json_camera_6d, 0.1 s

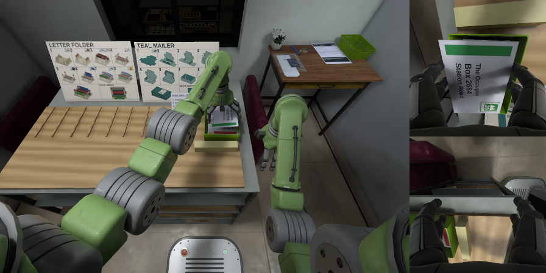R 233 55 698, 0 50 87, 1 87 -50, 126, tips 18 -74 146, 18 74 146, -18 74 146, -18 -74 146. L 86 -88 788, 16 61 78, -99 6 16, 115, tips 18 66 147, 18 -65 147, -18 -65 147, -18 65 146. Base. Head 0 55. Camera 712, 0 -57 -82
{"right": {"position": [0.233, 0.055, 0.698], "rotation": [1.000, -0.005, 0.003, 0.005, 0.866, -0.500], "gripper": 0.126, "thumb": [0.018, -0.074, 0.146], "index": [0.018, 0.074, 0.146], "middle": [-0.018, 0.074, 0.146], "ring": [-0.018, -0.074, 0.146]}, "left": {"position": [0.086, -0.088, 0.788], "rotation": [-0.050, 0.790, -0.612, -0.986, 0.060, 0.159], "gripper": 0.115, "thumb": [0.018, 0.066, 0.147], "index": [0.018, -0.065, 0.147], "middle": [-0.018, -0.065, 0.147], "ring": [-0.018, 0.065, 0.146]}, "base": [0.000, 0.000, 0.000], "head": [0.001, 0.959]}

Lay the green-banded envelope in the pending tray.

{"right": {"position": [0.233, 0.055, 0.698], "rotation": [1.000, -0.005, 0.003, 0.005, 0.866, -0.500], "gripper": 0.126, "thumb": [0.018, -0.075, 0.146], "index": [0.018, 0.074, 0.146], "middle": [-0.018, 0.074, 0.146], "ring": [-0.018, -0.074, 0.146]}, "left": {"position": [0.086, -0.086, 0.792], "rotation": [-0.050, 0.790, -0.612, -0.986, 0.060, 0.158], "gripper": 0.100, "thumb": [0.018, 0.054, 0.149], "index": [0.018, -0.040, 0.150], "middle": [-0.018, -0.041, 0.150], "ring": [-0.018, 0.039, 0.149]}, "base": [0.000, 0.000, 0.000], "head": [0.000, 0.959]}
